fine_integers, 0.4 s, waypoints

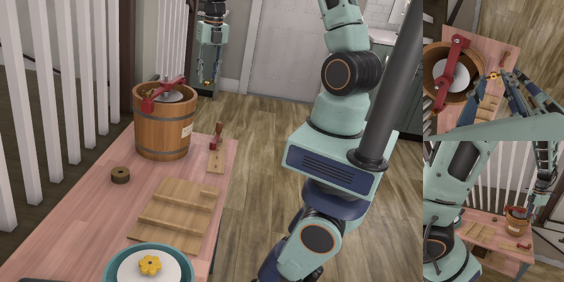R 514 -124 286, 0 -1 -100, -59 -81 1, 40. Base. Camera -119 916 685, 43 -77 -47, -84 -54 11
51351,-12418,28606,29772,-9747,29,4046,0,0,0

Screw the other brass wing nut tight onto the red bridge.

61016,-13337,33326,30792,-5963,132,2923,-11,-4,0
